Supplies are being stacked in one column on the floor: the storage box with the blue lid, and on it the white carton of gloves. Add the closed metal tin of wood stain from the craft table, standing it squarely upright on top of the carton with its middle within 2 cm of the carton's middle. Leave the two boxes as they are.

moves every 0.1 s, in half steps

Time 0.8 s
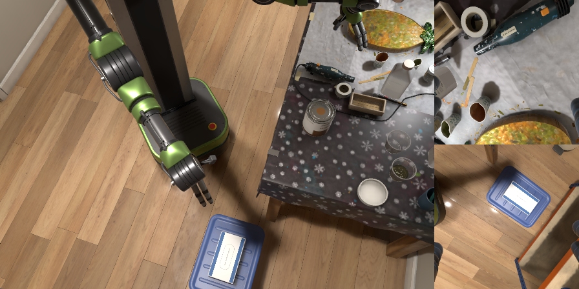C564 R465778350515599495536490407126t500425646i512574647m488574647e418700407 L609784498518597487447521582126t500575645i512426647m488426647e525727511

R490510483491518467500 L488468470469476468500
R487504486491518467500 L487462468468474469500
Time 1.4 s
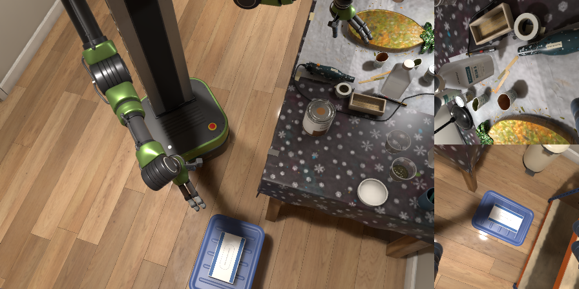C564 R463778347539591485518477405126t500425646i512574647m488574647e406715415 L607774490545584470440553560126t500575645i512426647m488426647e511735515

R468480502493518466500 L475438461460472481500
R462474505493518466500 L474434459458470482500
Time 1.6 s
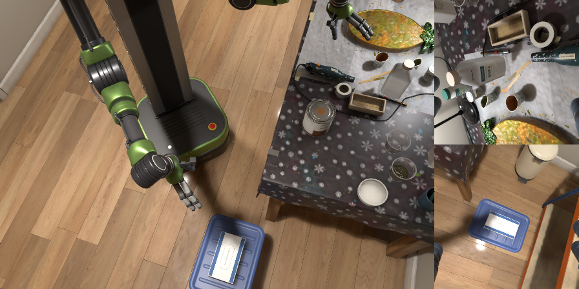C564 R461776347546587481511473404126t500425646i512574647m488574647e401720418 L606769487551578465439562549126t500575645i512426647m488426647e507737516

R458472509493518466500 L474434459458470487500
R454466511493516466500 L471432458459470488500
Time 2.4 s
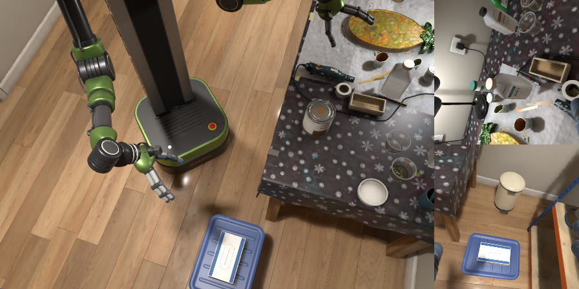C564 R447764350569564467484469406126t500425646i512574647m488574647e385734434 L598749473568558455434575498126t500575645i512426647m488426647e496740518

R440454518499516465500 L466438452457472516500
R441456515501516464500 L467440449458474520500
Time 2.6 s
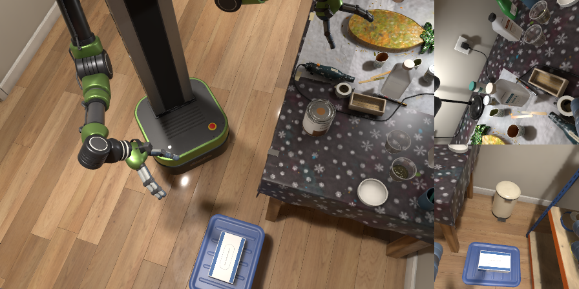C564 R442761351573558464477471407126t500425646i512574647m488574647e382736438 L595744469569556454432572484126t500575645i512426647m488426647e495740518

R439458511501514464500 L466444447459474522500
R440462509503514463500 L466446447463476524500
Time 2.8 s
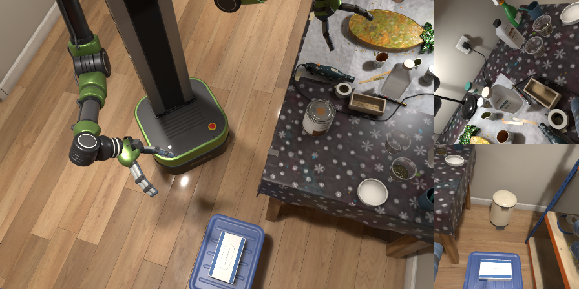C564 R438757352577551461471474408126t500425646i512574647m488574647e379737442 L593740465569555453429565472126t500575645i512426647m488426647e495740518

R441464506503514463500 L465448446465476528500
R442466503503514463500 L466448443466478532500
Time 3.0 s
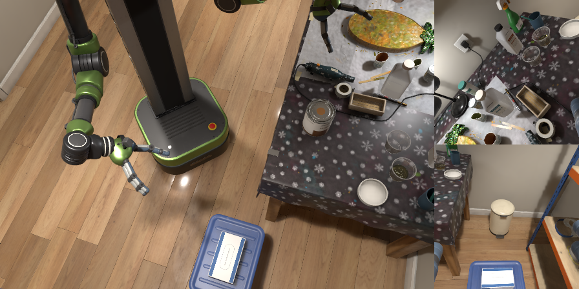C564 R434755352580544458465477409126t500425646i512574647m488574647e377738444 L590736461568555452427557462126t500575645i512426647m488426647e495740517

R444468502504512463500 L466450443467478533500
R445470500504512463500 L466450439471478536500
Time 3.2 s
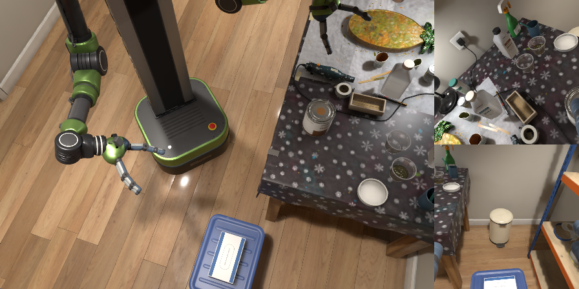C564 R429752352582537456460482410126t500425646i512574647m488574647e376739446 L588732456566557451425547453126t500575645i512426647m488426647e496740516

R446472499504512463500 L464450438472478538500
R446472499503512463500 L464446433474476539500
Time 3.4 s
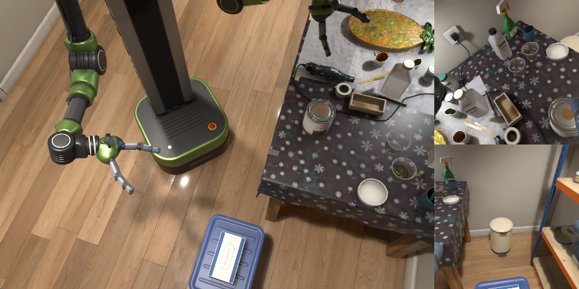C564 R425750352584529454456488411126t500425646i512574647m488574647e374739448 L585729451563560451424536446126t500575645i512426647m488426647e498739514

R447472496503510463500 L463444431477476540500
R450472497503510463500 L464438429480474541500
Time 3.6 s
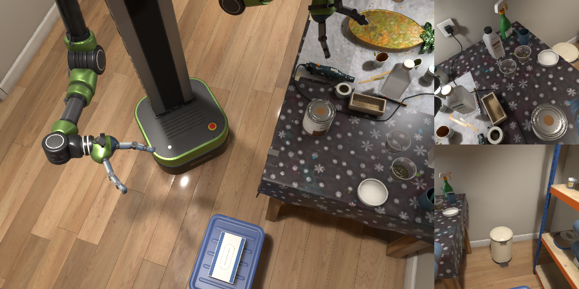C564 R422747352585521452452492412126t500425646i512574647m488574647e373740449 L583724446560564451425524439126t500575645i512426647m488426647e500739512

R452472496503510463500 L462430425481472540500
R455474499502510466500 L466428428483472535500
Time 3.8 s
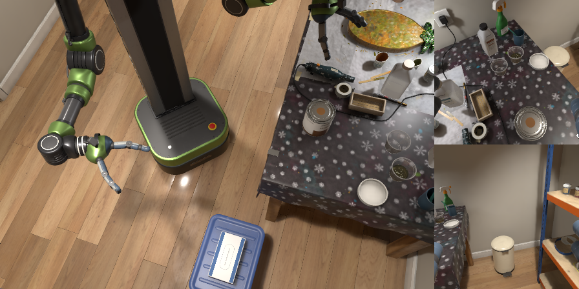C564 R418745351585514450449498414126t500425646i512574647m488574647e372740450 L580719440557568453428513432126t500575645i512426647m488426647e503737509

R462476500499508470500 L467428436484474527500
R470482501500506476500 L476438449487478519500
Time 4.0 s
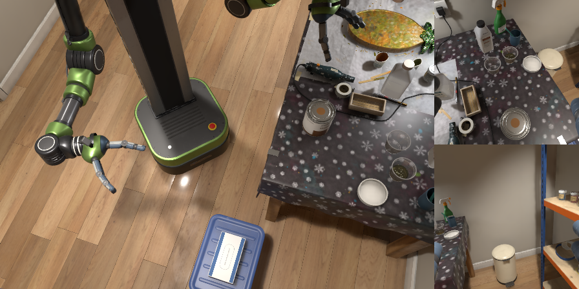C564 R415744351585507448448502415126t500425646i512574647m488574647e371740450 L578714435555570454432506427126t500575645i512426647m488426647e506735505

R477484502498504481500 L480450463491482513500
R486490502498504487500 L487466477493488508500
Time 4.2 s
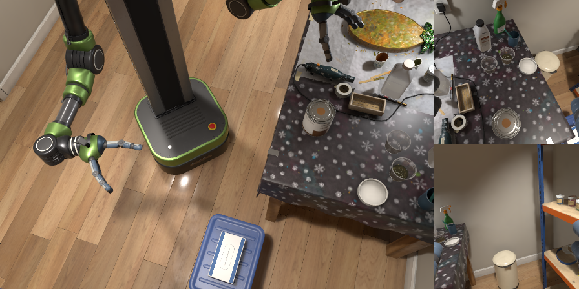C564 R413742351585503447447504415126t500425646i512574647m488574647e371740451 L576710432554571455435502424126t500575645i512426647m488426647e507734503

R493494503499502494500
L496490497
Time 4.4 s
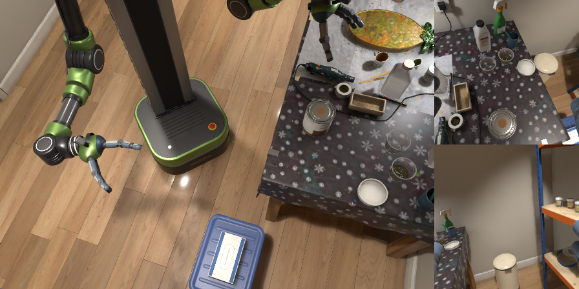C564 R413742351584501446446505416126t500425646i512574647m488574647e371740451 L576709431555571455437500423126t500575645i512426647m488426647e508734501

hold
hold
hold
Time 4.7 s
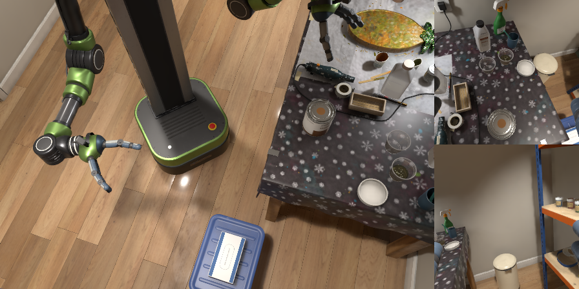C564 R413742351584501446446505416126t500425646i512574647m488574647e371740451 L576709431555571455437500423126t500575645i512426647m488426647e508734501

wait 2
R499498503
R497496504 L498498505
hold
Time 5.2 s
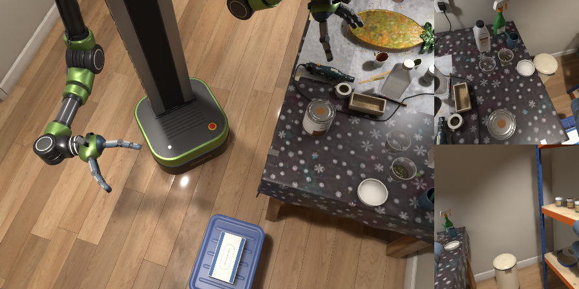C564 R413742351584501446446505416126t500425646i512574647m488574647e371740451 L576709431555571455437500423126t500575645i512426647m488426647e508734501

hold
hold
hold
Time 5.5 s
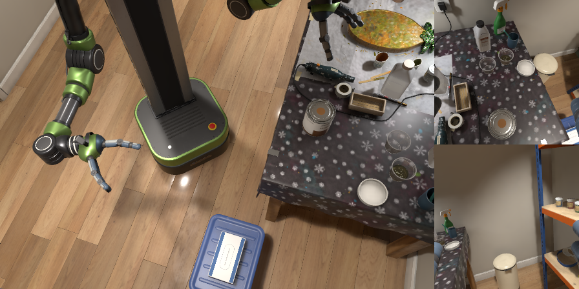C564 R413742351584501446446505416126t500425646i512574647m488574647e371740452 L576709431555571455437500423126t500575645i512426647m488426647e508734501

hold
R499504503 L498502501
R499512503e499512498 L498510501e501512497
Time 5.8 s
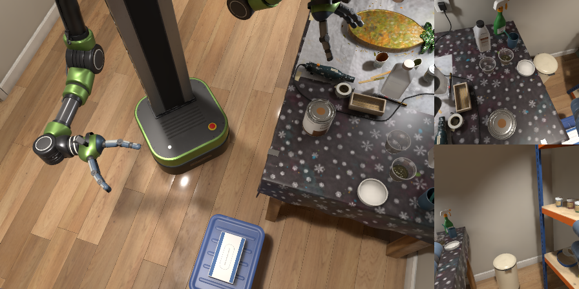C564 R413742351584501446446505416126t500425646i512574647m488574647e371740452 L576709431555571455437500423126t500575645i512426647m488426647e508734501

R499522503e499522498 L499522503e501522497
R499532503e501536497 L499532503e503534496
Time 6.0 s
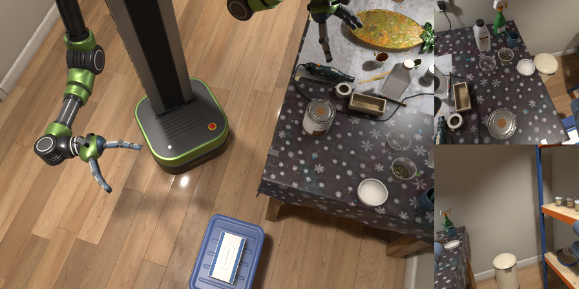C564 R413744351584501446446505416126t500425646i512574647m488574647e371742452 L576711431555571455437500423126t500575645i512426647m488426647e508735502

R500542500e501546497 L499542503e503544496
R500552500e501554497 L499552503e501552497
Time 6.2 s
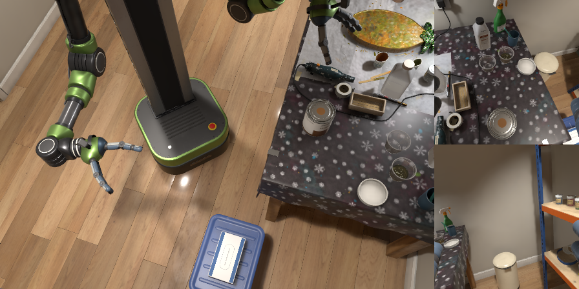C564 R413747351584501446446505416126t500425646i512574647m488574647e371745452 L576714431555571455437500423126t500575645i512426647m488426647e508738501

R500562500e501558497 L499562503e497560499
R499570503e499560498 L499572503e493564503
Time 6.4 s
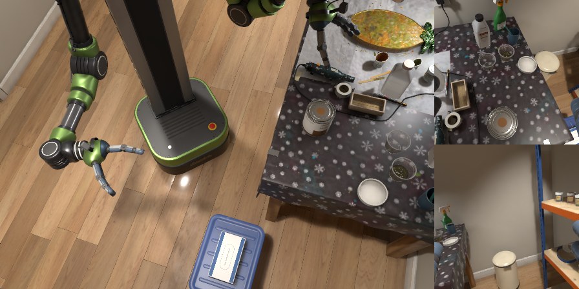C564 R413752351584501446446505416126t500425646i512574647m488574647e371749451 L576719431555571455437500423126t500575645i512426647m488426647e508742502

R499568503e499560498 L499568503e495564503
R499566503e499560498 L498566501e496562502
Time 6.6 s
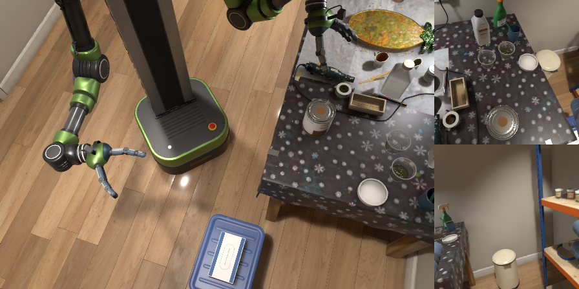C564 R413758351584501446446505416126t500425646i512574647m488574647e371754452 L576725431555571455437500423126t500575645i512426647m488426647e507747502

R499562503e499560498 L498560501e499560498
R499560503e499560498 L498560501e499560498
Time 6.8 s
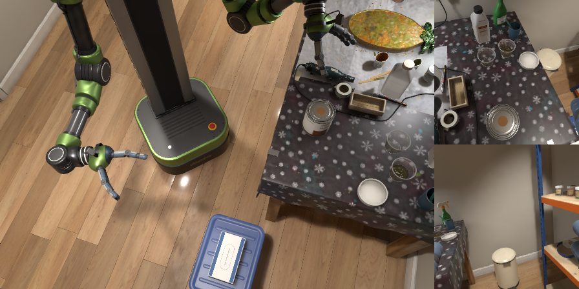C564 R413762351584501446446505416126t500425646i512574647m488574647e371758452 L576729431555571455437500423126t500575645i512426647m488426647e507752502

R498556501e499560498 L499556503e501558497
R498558501e499560498 L499558503e501558497
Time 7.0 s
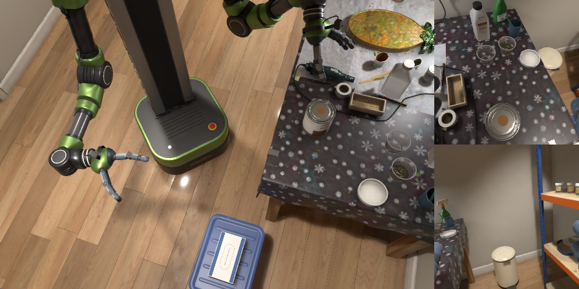C564 R413767351584501446446505416126t500425646i512574647m488574647e371763452 L576734431555571455437500423126t500575645i512426647m488426647e507757502

R498558501e499560498 L499558503e501560497
R499558503e499560498 L499558503e501560497
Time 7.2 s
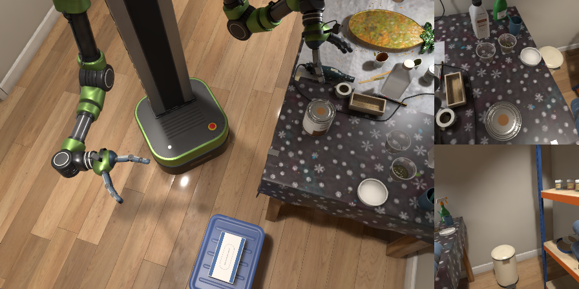C564 R413772351584501446446505416126t500425646i512574647m488574647e371767451 L576738431555571455437500423126t500575645i512426647m488426647e507761502

R499560503e499560498 L499560503e499560498
R499558503e499560498 L499558503e501558497
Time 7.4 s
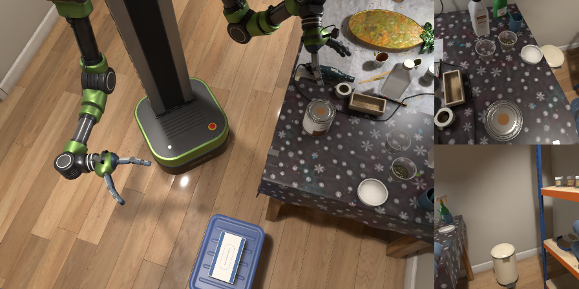C564 R413776351584501446446505416126t500425646i512574647m488574647e371772451 L576743431555571455437500423126t500575645i512426647m488426647e507766502

R499558503e499560498 L498556501e501558497
R499558503e499560498 L498558501e501560497
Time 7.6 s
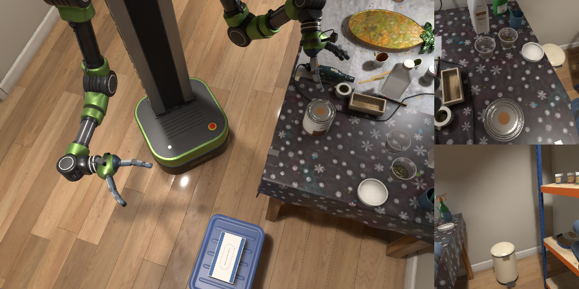C564 R413781351584501446446505416126t500425646i512574647m488574647e371777452 L576748431555571455437500423126t500575645i512426647m488426647e507770502

R498558501e499560498 L498558501e501560497
R498560501e499560498 L499560503e499560498
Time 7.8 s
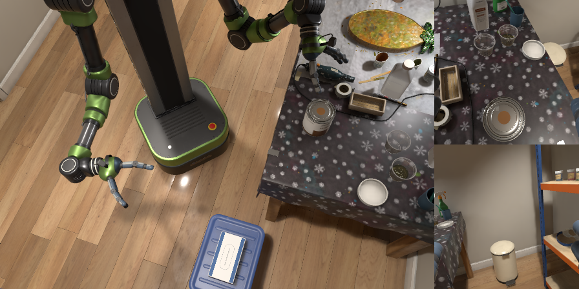C564 R413785351584501446446505416126t500425646i512574647m488574647e371781452 L576752431555571455437500423126t500575645i512426647m488426647e507775502

R498558501e499560498 L499558503e501560497
R499558503e499560498 L499558503e501560497
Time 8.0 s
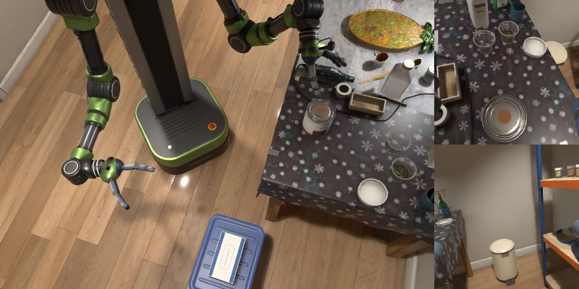C564 R413790351584501446446505416126t500425646i512574647m488574647e371786451 L576757431555571455437500423126t500575645i512426647m488426647e507780502

R499558503e499560498 L499560503e501560497
R501560502e499560498 L499560503e499560498
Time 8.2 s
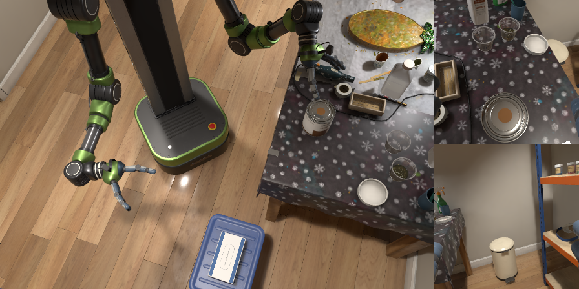C564 R413794351584501446446505416126t500425646i512574647m488574647e371790452 L576761431555571455437500423126t500575645i512426647m488426647e507784502

R501560502e499560498 L499560503e499560498
R500558500e499560498 L498558501e501560497
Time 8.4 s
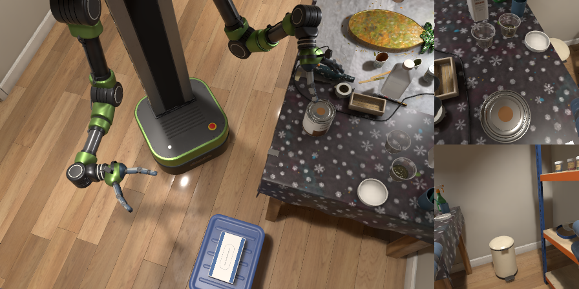C564 R413799351584501446446505416126t500425646i512574647m488574647e371795452 L576766431555571455437500423126t500575645i512426647m488426647e507789502

R498558501e499560498 L498558501e501560497
R498558501e499560498 L498558501e501560497
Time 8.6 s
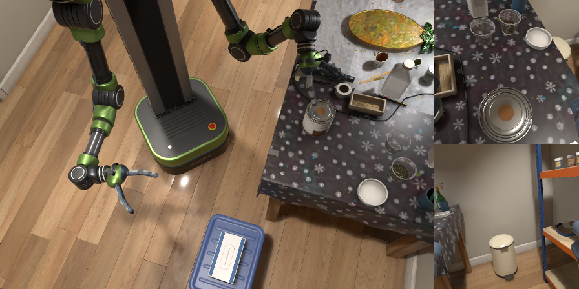C564 R413804351584501446446505416126t500425646i512574647m488574647e371799451 L575771431555571455437500423126t500575645i512426647m488426647e507793502

R499558503e499560498 L499558503e501558497
R499558503e500560500 L499556503e501558497
